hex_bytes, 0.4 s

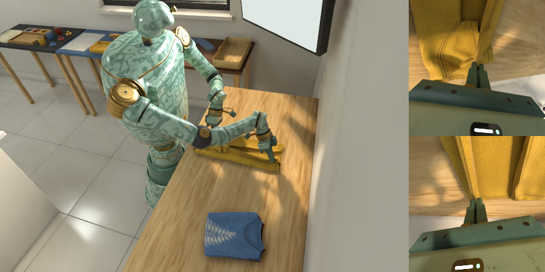R 232 967 784, 31 89 -33, 33 22 92, 2. L -35 936 915, -14 91 -38, -31 -40 -86, 3. Base. Camera 1015, -6 71 70, 100 9 0

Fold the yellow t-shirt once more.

8268718618647DE7D7FE07FF6EF8AA7457F7807FAF800800800
